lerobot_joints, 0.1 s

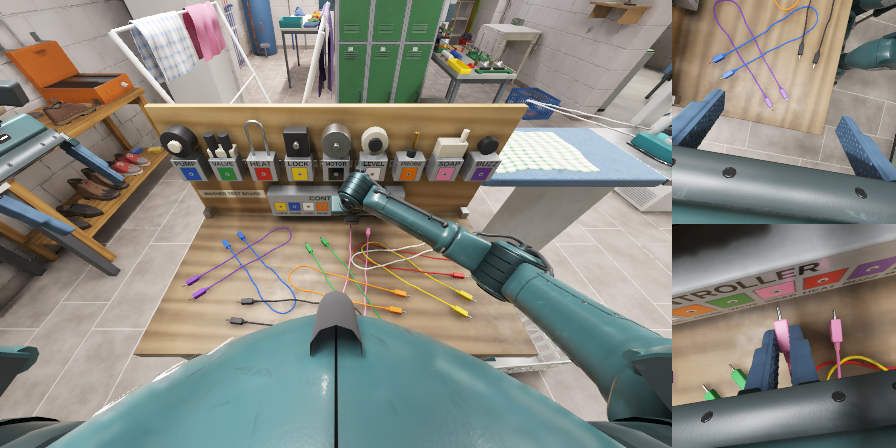R joints 52 14 -64 82 27 -82 57, 570 -42 84, 48 0 -88, 0 -100 0, 12. L joints 56 84 -38 98 115 -102 -71, 380 405 324, 1 -44 -90, -100 -1 -1, 110. Torso joints 449. Base. Head 0 49. Camera 107 0 574, 66 0 -75, 0 -100 0
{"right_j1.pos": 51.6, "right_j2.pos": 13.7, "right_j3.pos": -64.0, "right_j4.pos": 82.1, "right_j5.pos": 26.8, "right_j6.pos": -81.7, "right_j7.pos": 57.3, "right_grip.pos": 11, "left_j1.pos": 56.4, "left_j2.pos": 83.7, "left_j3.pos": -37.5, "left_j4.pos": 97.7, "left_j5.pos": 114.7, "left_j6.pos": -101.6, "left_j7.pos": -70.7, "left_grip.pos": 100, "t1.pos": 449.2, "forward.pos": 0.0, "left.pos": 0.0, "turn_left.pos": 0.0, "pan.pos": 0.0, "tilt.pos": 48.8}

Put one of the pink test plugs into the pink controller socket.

{"right_j1.pos": 52.0, "right_j2.pos": 13.3, "right_j3.pos": -63.8, "right_j4.pos": 80.7, "right_j5.pos": 27.1, "right_j6.pos": -81.1, "right_j7.pos": 56.5, "right_grip.pos": 0, "left_j1.pos": 56.4, "left_j2.pos": 83.7, "left_j3.pos": -37.5, "left_j4.pos": 97.7, "left_j5.pos": 114.7, "left_j6.pos": -101.6, "left_j7.pos": -70.7, "left_grip.pos": 100, "t1.pos": 449.3, "forward.pos": 0.0, "left.pos": 0.0, "turn_left.pos": 0.0, "pan.pos": 0.0, "tilt.pos": 48.7}
